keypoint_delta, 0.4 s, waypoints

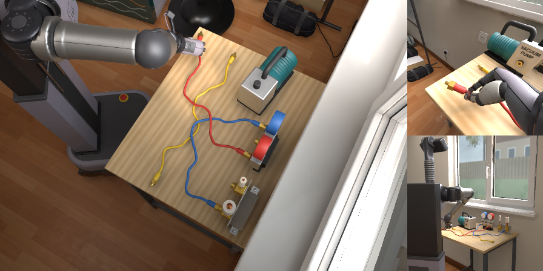R -41 1060 730, 11 84 53, 96 5 -28, 0, tips 13 28 106, 14 45 106, 5 36 60, -8 34 53. Base. Camera 1101, -2 94 34, 100 2 0

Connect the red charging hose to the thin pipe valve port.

R470419451536502492538502476t502526490i505476489m500500496r500500497
